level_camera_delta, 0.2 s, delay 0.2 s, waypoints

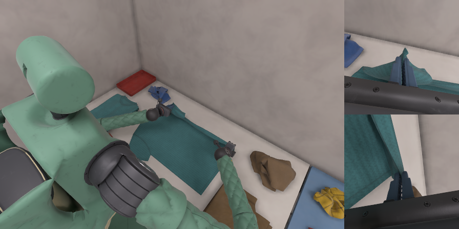R 396 1061 689, 54 57 62, 38 -82 43, 4. L -3 982 1006, 63 30 71, 75 0 -66, 4. Base. Camera 1124, 0 73 68, 100 0 0

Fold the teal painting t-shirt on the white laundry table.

R488506486505500496498 L486509478506500494501 B500499500
